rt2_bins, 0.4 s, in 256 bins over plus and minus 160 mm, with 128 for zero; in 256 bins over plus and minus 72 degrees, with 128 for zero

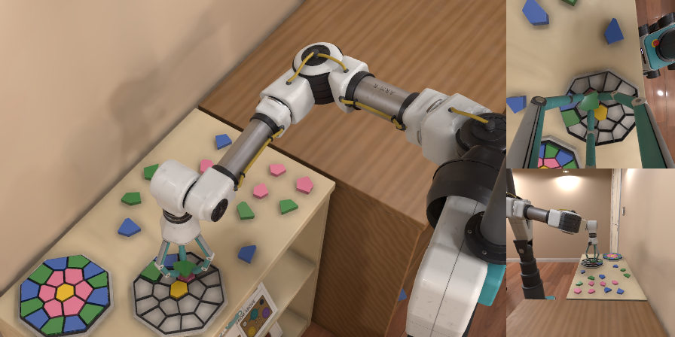R 533 -10 45, 1 0 -100, -61 79 -1, 31, tips 0 -21 199, 19 11 199, -19 11 199. Base. Camera 54 676 1418, 26 -57 -78, -90 -43 1

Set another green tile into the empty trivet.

0 110 193 124 128 127 177 232 128 129 128 127 128 127 129 127 128 128 128 128
